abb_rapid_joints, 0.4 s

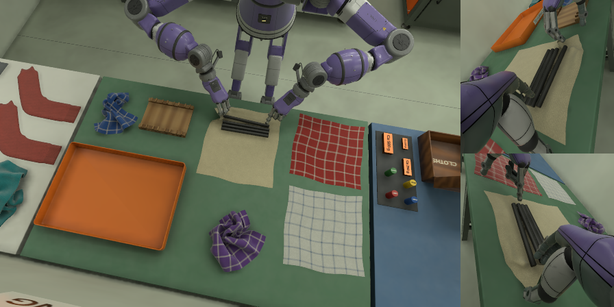R joints 82 62 -75 132 49 -54 29, 410 -116 48, 0 0 -100, 71 70 0, 51, tips 15 14 124, 21 81 126, 4 78 125, -13 79 121. L joints 89 65 -83 132 49 -50 30, 410 129 46, 1 0 -100, -71 70 0, 71, tips 15 12 123, 15 -105 124, 6 -44 75, -10 -40 66. Torso joints 399. Base. Camera 992 16 971, -37 -5 -93, -18 98 2
T_ROB_R: MoveAbsJ [82.5,62.5,-75.3,131.9,49.0,-54.0,29.3], vmax, fine, tool0;
T_ROB_R: g_MoveTo 50.9;
T_ROB_R: Set_thumb [14.8,13.6,124.2];
T_ROB_R: Set_index [20.8,80.6,125.7];
T_ROB_R: Set_middle [3.8,78.4,125.0];
T_ROB_R: Set_ring [-12.7,79.4,121.3];
T_ROB_L: MoveAbsJ [89.4,65.2,-83.5,131.7,49.3,-49.8,30.1], vmax, fine, tool0;
T_ROB_L: g_MoveTo 71.4;
T_ROB_L: Set_thumb [14.6,11.9,122.6];
T_ROB_L: Set_index [15.3,-105.3,123.8];
T_ROB_L: Set_middle [6.1,-43.8,74.8];
T_ROB_L: Set_ring [-10.1,-40.3,66.2];
Set_torso [398.8];
Set_base [0.0,0.0,0.0];

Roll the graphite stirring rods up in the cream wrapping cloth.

T_ROB_R: g_MoveTo 71.4;
T_ROB_R: Set_thumb [15.7,-12.4,123.2];
T_ROB_R: Set_index [15.4,106.0,123.5];
T_ROB_R: Set_middle [6.0,43.3,77.1];
T_ROB_R: Set_ring [-10.0,40.0,71.4];
T_ROB_L: g_MoveTo 71.9;
T_ROB_L: Set_thumb [14.7,11.8,122.9];
T_ROB_L: Set_index [14.7,-105.9,123.7];
T_ROB_L: Set_middle [6.2,-43.7,75.1];
T_ROB_L: Set_ring [-9.8,-40.4,66.0];
Set_base [0.0,0.1,0.0];
